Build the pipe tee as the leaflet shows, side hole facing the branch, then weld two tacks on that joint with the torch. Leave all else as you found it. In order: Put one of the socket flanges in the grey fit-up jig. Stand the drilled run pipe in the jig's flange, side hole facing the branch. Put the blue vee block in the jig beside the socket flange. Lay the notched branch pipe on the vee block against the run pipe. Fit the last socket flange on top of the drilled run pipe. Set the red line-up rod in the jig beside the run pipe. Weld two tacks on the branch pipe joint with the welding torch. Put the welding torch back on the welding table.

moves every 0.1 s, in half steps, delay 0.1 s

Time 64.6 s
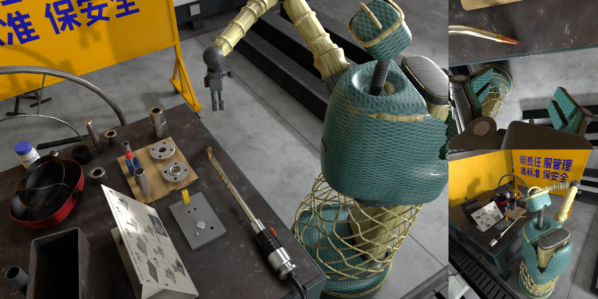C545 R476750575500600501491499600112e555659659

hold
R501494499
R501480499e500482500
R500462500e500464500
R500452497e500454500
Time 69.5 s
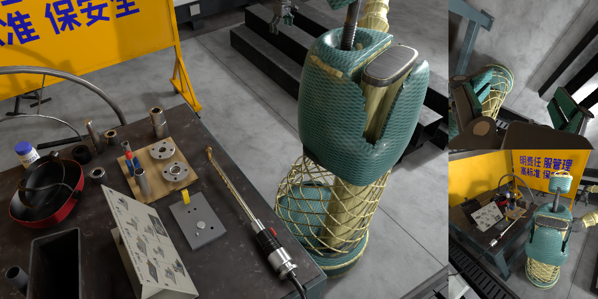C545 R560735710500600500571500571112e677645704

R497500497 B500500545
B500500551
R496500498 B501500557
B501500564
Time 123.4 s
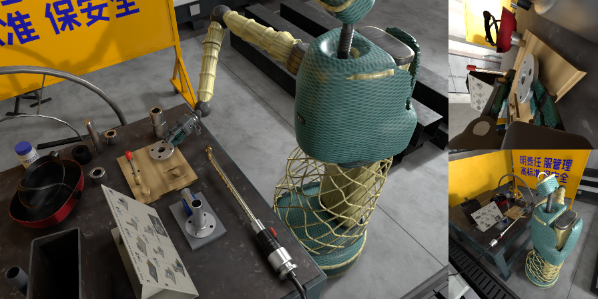C545 R416793558430530435523595520040e483703688

hold
R500498497501500501460
hold
hold
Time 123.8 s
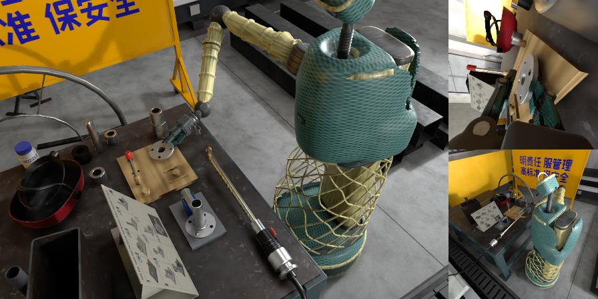C545 R415793558430530435522595521029e482703688

hold
hold
hold
R499486499
R500470497
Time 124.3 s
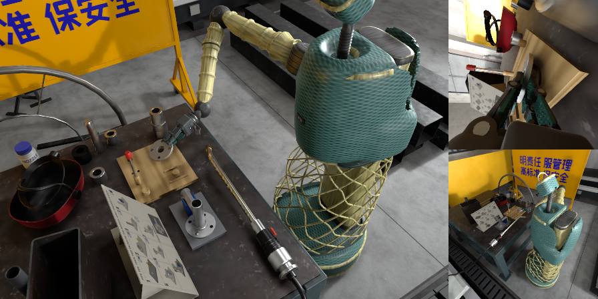C545 R415793558430530435522595521010e482703688

R502450490494502505500
R507432478488508516500
R511424464485512522500
R511422450482514524500
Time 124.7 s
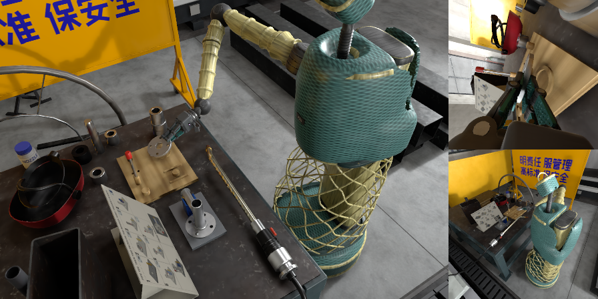C545 R415784556427526437519597517010e483701688

R514426431480512526500
R516438416482510522500
R518452403488508516500
R518466398492504512500
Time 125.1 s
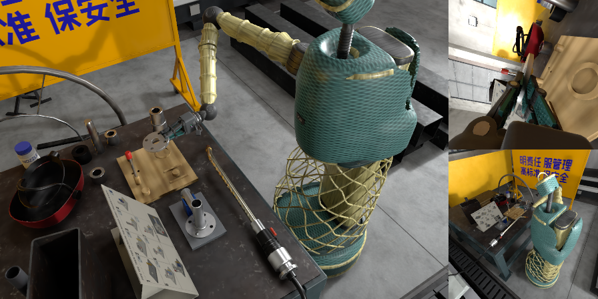C545 R418769542418506443505600504010e472699676

R519474392494500508500e431502390
R519480392494500505500e438506392
R521482395497500505500
R524482395497498505500
